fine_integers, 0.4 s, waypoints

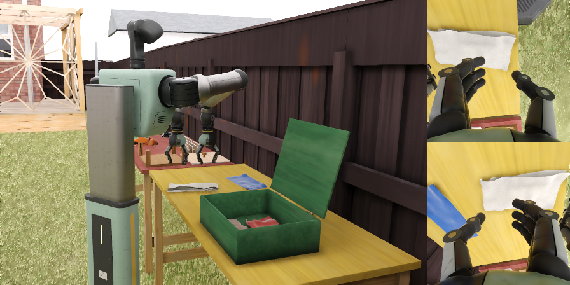R 526 -48 156, 0 0 -100, -61 79 0, 48, tips 0 -34 145, 23 32 147, 0 32 147, -23 32 147. L 429 82 154, -1 0 -100, -62 79 1, 48, tips 0 33 145, 23 -32 147, 0 -32 147, -23 -32 147. Base. Camera -1222 -1206 634, 83 53 -18, 54 -84 1
52576,-4819,15589,-10145,29700,-58,4827,0,-3389,14508,2303,3232,14671,0,3208,14677,-2303,3248,14673,42857,8208,15445,10248,-29606,-117,4776,0,3346,14495,2303,-3220,14660,0,-3200,14696,-2303,-3238,14679,0,0,0

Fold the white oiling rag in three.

54008,-5888,4669,-9747,29823,91,4799,0,-3352,14504,2303,3246,14668,0,3181,14675,-2303,3220,14671,43252,8631,4611,9874,-29774,-56,4759,0,3248,14489,2303,-3222,14652,0,-3167,14692,-2303,-3244,14672,-3,14,4
